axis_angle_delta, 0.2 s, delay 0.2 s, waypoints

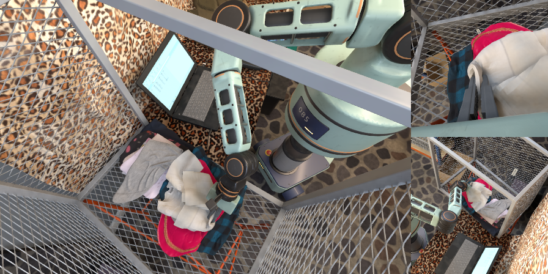R 611 151 833, 62 39 -68, 53 -85 0, 5. Camera 604 173 1510, -14 -41 -90, -91 42 -4

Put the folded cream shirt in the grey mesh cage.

position: 0.1 -0.1 0.0; rotation: 0.38 0.88 -0.27 0.1; gripper: 4.4
